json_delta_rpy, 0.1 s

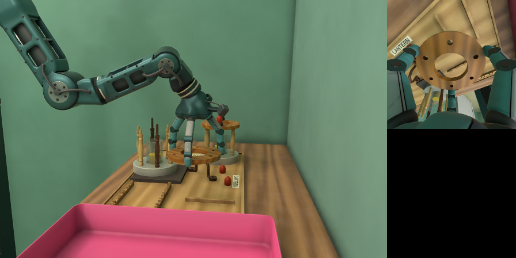R 543 158 139, 0 0 -100, -77 -64 0, 133, tips 0 -76 153, 64 37 153, -66 38 152. Base. Camera 849 -670 387, -34 92 -21, 94 35 1

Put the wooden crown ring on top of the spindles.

{"arm": {"position": {"x": -15.1, "y": 12.1, "z": 11.8}, "rotation": {"roll": -0.2, "pitch": -0.1, "yaw": 2.0}, "grip": 0.80}}
